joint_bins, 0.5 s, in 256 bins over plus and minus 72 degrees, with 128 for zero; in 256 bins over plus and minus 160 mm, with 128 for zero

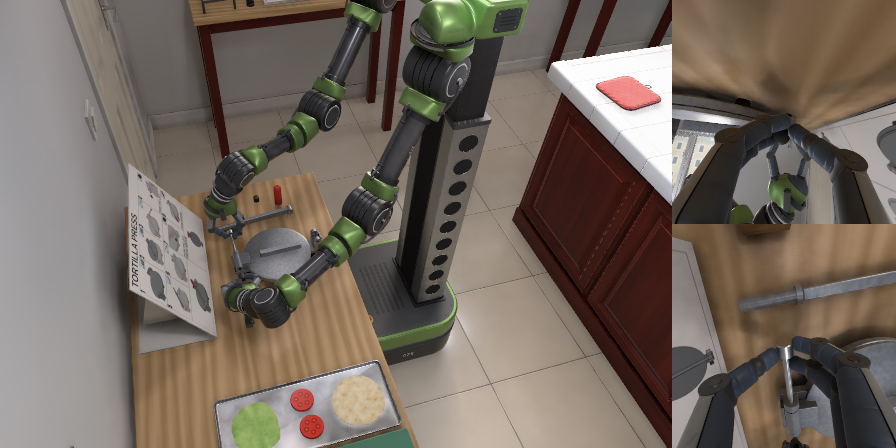R joints -36 36 62 -20 -68 -142, 615 136 920, -9 2 -100, -100 -2 9, 10, tips 0 -13 144, 12 16 146, -12 11 146. L joints 31 30 55 63 -80 157, 611 317 919, -10 -82 -57, 100 -9 -4, 4, tips 0 13 145, 12 -2 144, -12 -15 146. Torso joints 683. Base. Camera 640 1238 2133, -20 -64 -74, -96 28 2

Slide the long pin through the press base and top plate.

127 130 125 127 129 130 0 128 128 128 128 128 128 128 128 128 128 128 128 128 128 128 0 128 128 128 128 128 128 128 128 128 128 128 128 128
